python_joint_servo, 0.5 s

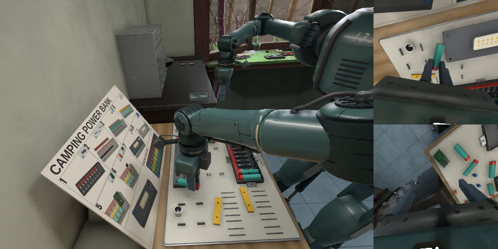R joints 109 75 -114 125 -89 83 -111, 353 -312 136, 0 0 -100, 35 94 0, 110. L joints 90 27 -108 81 -87 72 27, 523 134 60, 0 -1 -100, -44 -90 1, 17. Torso joints 343. Base. Camera 530 539 499, 0 -86 -52, -100 3 -5
right.servo_j([1.904, 1.313, -1.992, 2.188, -1.556, 1.445, -1.929])
right.gripper.move(0.110)
left.servo_j([1.579, 0.478, -1.877, 1.418, -1.512, 1.260, 0.477])
left.gripper.move(0.017)
torso.move(0.343)
base.move(0.000, 0.000, 0.000)

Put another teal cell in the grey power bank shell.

left.servo_j([1.557, 0.473, -1.830, 1.573, -1.481, 1.326, -0.351])
left.gripper.move(0.000)
